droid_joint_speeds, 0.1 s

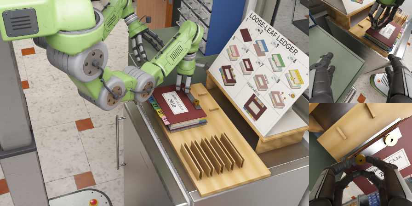R joints -30 26 27 55 52 -137 -154, 541 71 83, 0 0 -100, -55 -83 0, 20, tips 19 -17 146, 18 19 146, -18 7 142, -18 -7 142. L joints 39 -5 42 74 108 -145 76, 488 300 120, 35 -63 -69, -81 -58 12, 126, tips 18 74 147, 18 -74 147, -18 -74 147, -18 74 147. Torso joints 765. Base. Camera -52 -977 1015, 31 69 -65, 93 -37 5

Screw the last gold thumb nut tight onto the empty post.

[0.00, 0.18, -0.09, -0.15, -0.08, 0.12, 2.00, 0.96, -0.001, 0.019, -0.010, 0.000, -0.026, -0.010, 0.000, -0.025, -0.011, 0.000, 0.025, -0.011, 0.00, -0.06, 0.13, -0.09, -0.03, 0.03, -0.04, 0.00, 0.000, 0.000, 0.000, 0.000, 0.000, 0.000, 0.000, 0.000, 0.000, 0.000, 0.000, 0.000, -0.004, 0.000, 0.000, 0.00]
